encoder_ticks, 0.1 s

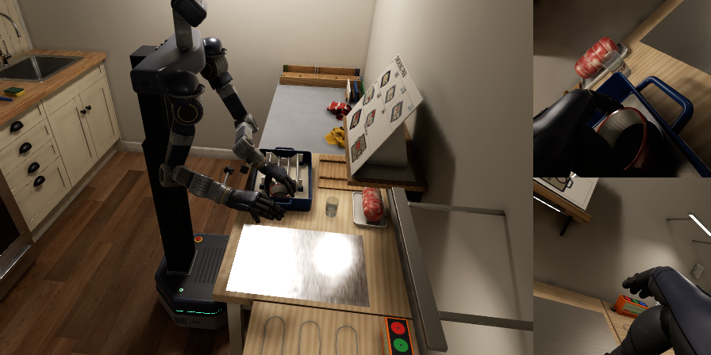R joints -15 -16 73 115 69 -47 -39, 386 -472 177, 68 -8 -73, 67 -34 66, 96, tips 15 -12 123, 21 106 124, 4 106 125, -13 107 122, -28 104 102. L joints -25 33 -58 80 -19 -83 72, 407 -174 43, 20 -3 -98, -96 17 -21, 86, tips 15 2 124, 24 -101 126, 6 -97 125, -10 -43 56, -22 -42 50. Torso joints 659. Base. Camera 455 -1374 961, -7 82 -57, 100 9 1
1876,1869,2884,3358,2830,1514,1599,96,15,-12,123,21,106,124,4,106,125,-13,107,122,-28,104,102,1766,2422,1389,2963,1834,1106,2867,86,15,2,124,24,-101,126,6,-97,125,-10,-43,56,-22,-42,50,659,0,0,2048

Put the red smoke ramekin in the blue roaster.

1876,1869,2884,3357,2830,1514,1598,96,15,-12,123,21,106,124,4,106,125,-13,107,122,-28,104,102,1765,2422,1389,2963,1834,1107,2868,90,15,4,124,23,-102,125,6,-100,125,-10,-43,56,-21,-42,51,659,0,0,2048
